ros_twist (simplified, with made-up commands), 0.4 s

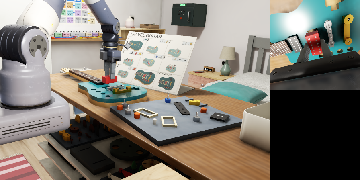R 496 187 93, 0 0 -100, -1 -100 0, 33. Base. Camera -177 -810 354, 62 74 -26, 78 -63 4

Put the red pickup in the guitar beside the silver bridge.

twist: {linear: {x: 0.000, y: 0.000, z: -0.008}, angular: {x: 0.00, y: 0.00, z: 0.00}}
gripper: {position: 0.025}
cmd_vel: {linear: {x: 0.000, y: 0.000}, angular: {z: 0.000}}
